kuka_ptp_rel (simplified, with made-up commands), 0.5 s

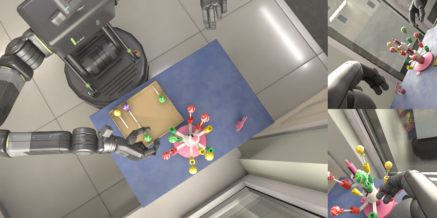R joints 139 50 -116 106 -80 28 -94, 591 -83 984, 2 82 -57, 99 -10 -11, 33, tips 15 23 124, 24 71 125, 6 71 125, -10 40 66, -22 39 59. L joints 152 88 -93 121 108 -63 -8, 445 307 1061, 48 -9 -87, -62 66 -41, 33, tips 15 -23 124, 24 -71 126, 6 -71 125, -10 -40 66, -21 -39 60. Torso joints 126. Camera 667 -87 1899, -13 10 -99, 67 74 -1

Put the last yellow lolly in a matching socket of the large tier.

R: PTP_REL {A1 5.29, A2 -0.98, A3 1.66, A4 6.47, A5 -1.14, A6 10.51, A7 -9.80}
R: GRIP(33.5)
L: PTP_REL {A1 -0.10, A2 0.02, A3 -0.09, A4 0.01, A5 -0.05, A6 0.11, A7 -0.05}
L: GRIP(33.4)
